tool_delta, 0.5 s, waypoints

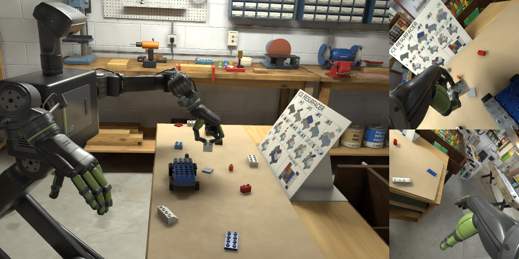R -213 375 623, 0 100 0, 97 0 -24, 96, tips 15 -12 123, 21 106 124, 4 106 125, -13 107 122, -28 104 102. L 67 450 1140, 1 100 1, -100 1 5, 8, tips 18 -31 107, 18 -62 108, 6 -45 63, -10 -43 56, -22 -42 51. Base. Camera 563, 2 33 94, 100 -5 0

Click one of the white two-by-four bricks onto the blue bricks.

R499500500 L609568499499501490492t501492496i501509496m500500500r500500500l500500500 B500500500
